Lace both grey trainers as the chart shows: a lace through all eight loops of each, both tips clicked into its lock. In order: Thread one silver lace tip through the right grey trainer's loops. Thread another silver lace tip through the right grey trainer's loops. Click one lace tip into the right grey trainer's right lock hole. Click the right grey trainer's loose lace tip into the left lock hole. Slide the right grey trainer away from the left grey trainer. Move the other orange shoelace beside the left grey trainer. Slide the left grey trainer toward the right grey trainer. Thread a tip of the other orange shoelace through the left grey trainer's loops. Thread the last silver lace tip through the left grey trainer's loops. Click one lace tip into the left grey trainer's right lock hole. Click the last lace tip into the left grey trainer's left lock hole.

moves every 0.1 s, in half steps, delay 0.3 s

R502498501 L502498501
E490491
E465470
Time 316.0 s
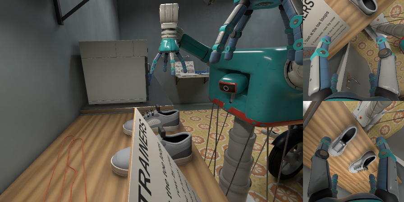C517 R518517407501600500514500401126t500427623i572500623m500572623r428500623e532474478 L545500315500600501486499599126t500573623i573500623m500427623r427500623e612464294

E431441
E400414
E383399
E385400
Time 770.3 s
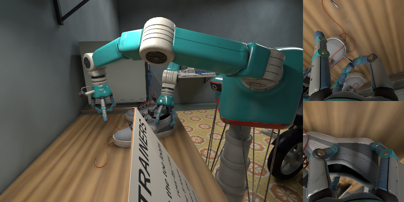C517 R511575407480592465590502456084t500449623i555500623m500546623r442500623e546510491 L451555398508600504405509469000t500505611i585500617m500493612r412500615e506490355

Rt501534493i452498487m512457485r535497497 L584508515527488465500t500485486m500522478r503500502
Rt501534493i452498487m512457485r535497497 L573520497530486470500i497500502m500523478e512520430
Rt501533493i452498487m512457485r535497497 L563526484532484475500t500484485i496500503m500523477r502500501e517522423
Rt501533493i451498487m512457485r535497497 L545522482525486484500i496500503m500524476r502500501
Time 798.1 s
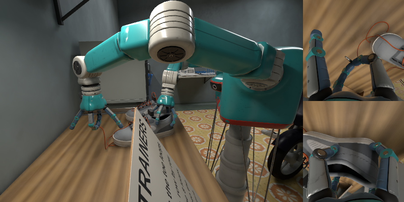C517 R511575407480592465589502455084t500449623i555500623m500546623r442500623e546510491 L450558370500600500486500599000t500506611i589500615m500493611r415500617e511489334

Rt501533493i453498487m512457485r535498497 L513490564499398491500i500500499m500522478r502500501
Rt501533493i453498487m512457485r535498497 L517502559500402483500t500485486i497500502m500523477e489502555
Rt501533493i453498487m512457485r535498497 L521508554502408477500t500485485i495500503m500523476r502500501
Rt501533493i453498487m512457485r535498497 L526512552503412474500t500484485i494500503m500524475r502500501
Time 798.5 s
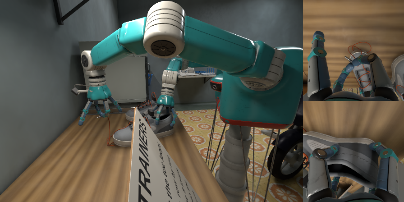C517 R511575407480592465589502455084t500449623i555500623m500546623r442500623e546510491 L451555385502600500420502561000t500506611i585500617m500493611r418500619e509486344

Rt501533493i453498487m512457485r535498497 L528518546505416474500
Rt501533493i454498488m512457485r535498497 L532520535509426476500t500483483i497500501m500525473r503500501
Rt501533493i453498487m512457485r535498497 L542522519514440478500t500484484i497500501
Rt501533493i452498487m512457485r535498497 L549526499519456483500r503500501
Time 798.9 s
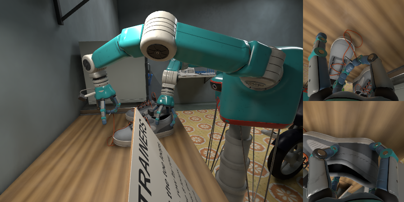C517 R511575407480592465589502455084t500449623i555500623m500546623r442500623e546510491 L457558398520598510403521491000t500506611i579500620m500493611r420500620e506489355

Rt501533493i453498487m512457485r535498497 L555530484524470487500
Rt501533493i454498488m512457485r535498497 L553528477524480494500
Rt501533493i453498488m512457485r535498497 L545524476518488498500
Rt501533493i453498488m512457485r535498497 L533518480511494500500
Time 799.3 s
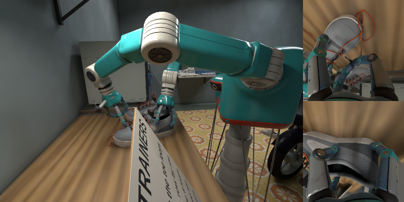C517 R511575407480592465589502455084t500449623i555500623m500546623r442500623e546510491 L467564400526592530415537462000t500506611i576500621m500493611r424500621e508490343

Rt501533493i453498487m512457485r535498497 L520512486506498500500e510498478
Rt501533493i453498487m512457485r535498497 L509506493503498499500
Rt501533493i454498488m512457485r535498497 L503500497
Rt501533493i453498487m512457485r535498497 L501498498
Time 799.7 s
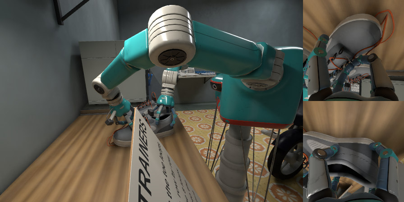C517 R511575407480592465589502455084t500449623i555500623m500546623r442500623e546510491 L474568396525588540418541461000t500506611i576500621m500493611r424500621e511491333

Rt501533493i453498487m512457485r535498497
Rt501533493i453498487m512457485r535498497
Rt501533493i453498487m512457485r535498497 L503500497
Rt501533493i453498487m512457485r535498497 L509502493
Rt501533493i453498487m512457485r535498497 L510504489500502500500
Rt501533493i453498488m512457485r535498497 L511504487498502499500
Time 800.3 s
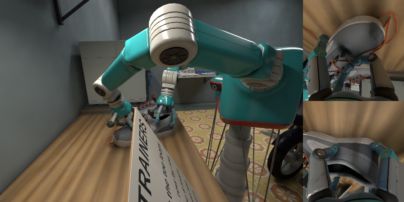C517 R511575407480592465589502455084t500449623i555500623m500546623r442500623e546510491 L475569395525588541418542460000t500506611i576500621m500493611r424500621e512490332

Rt501533493i454498488m512457485r535498497 L513506488
Rt501533493i454498488m512457485r535498497 L512504490498502499500
Rt501533493i454498488m512457485r535498497 L510502491
Rt501533493i454498488m512457485r535498497 L507500492498502499500
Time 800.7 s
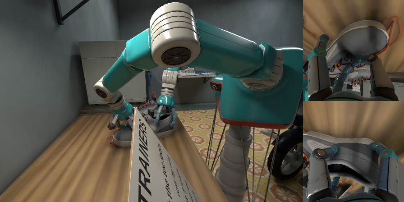C517 R511575407480592465590502456084t500449623i555500623m500546623r442500623e546510491 L476570393525588540418541461000t500506611i576500621m500493611r424500621e512490331

Rt501533493i454498488m512457485r535498497 L504498495492504497500
Rt501533493i454498488m512457485r535498497 L503496497485510495500
Rt501533493i454498488m512457485r535498497 L503496497480514491500
Rt501533493i453498488m512457485r535498497 L505500498478516490500
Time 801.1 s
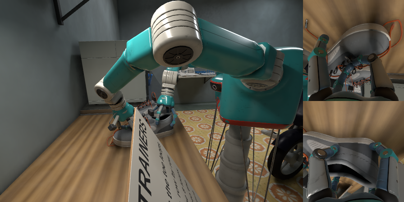C517 R511575406480592465590502456084t500449623i555500623m500546623r442500623e546510491 L477570391526589538417541461000t500506611i576500621m500493611r424500621e513490329

Rt501533493i454498488m512457485r535498497 L504500499483514494500
Rt501533493i454498488m512457485r535498497
Rt501533493i453498488m512457485r535498497 L502498501498502499500
Rt501533493i454498488m512457485r535498497
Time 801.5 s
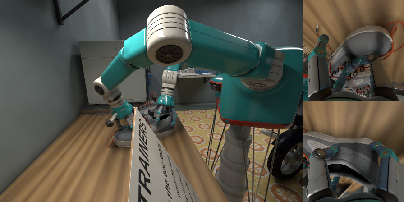C517 R511575406481592465590502456084t500449623i555500623m500546623r442500623e546510491 L478571391535591521416541464000t500506611i576500621m500493611r424500621e510490338

Rt501533493i454498488m512457485r535498497
Rt501533493i454498488m512457485r535498497
Rt501533493i454498488m512457485r535498497
Rt501533493i454498488m512457485r535498497 L502498501498500499500t500484485i501500500m500523476r499500500
Rt501533493i454498488m512457485r535498497 L501498503t500492492i507500497m500514487r492500496
Rt501533493i454498488m512457485r535498497 L501498503498502499500t500502498i515500491m500500497r488500493
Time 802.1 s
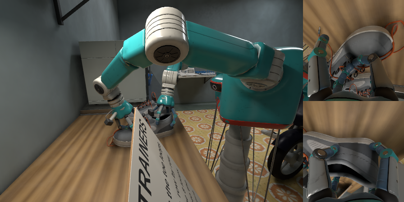C517 R511575406481592465590502456084t500449623i555500623m500546623r442500623e546510491 L478571391536591520416541465000t500506611i576500621m500493611r424500621e509490339

Rt501533493i453498487m512457485r535498497 Lt500507500i514500491m500494500r484500489
Rt501533493i453498487m512457485r535498497 L501500504t500507501i511500492m500492501r487500491
Rt501533493i453498487m512457485r535498497 L497500508i507500494r491500493
Rt501533493i454498488m512457485r535498497 L496500511i505500496m500497501
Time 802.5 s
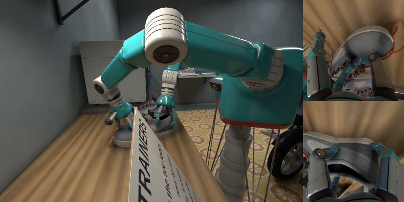C517 R511575407481592465590502456084t500449623i555500623m500546623r442500623e546510491 L478571391536591519416541465003t500509610i588500615m500493610r413500615e509490340

Rt501533493i454498488m512457485r535498497 L495500515t500499500
Rt501533493i453498488m512457485r535498497 L495500513t500499500
Rt501533493i453498487m512457484r535498497
Rt501533493i453498487m512457485r535498497
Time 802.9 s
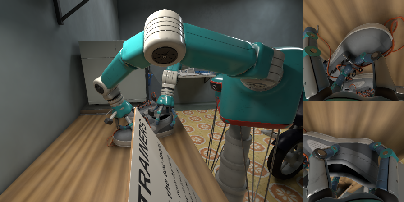C517 R511575406481592465590502456084t500449623i555500623m500546623r442500623e546510491 L477571393536591518416541465014t500514611i595500609m500487611r404500609e508491342

Rt501533493i454498488m512457485r535498497 L500498500
Rt501533493i454498488m512457485r535498497
Rt501533493i453498488m512457485r535498497
Rt501533493i453498487m512457485r535498497
Rt501533493i453498488m512457485r535498497 Lt500495500m500505500
Rt501533493i454498488m512457485r535498497
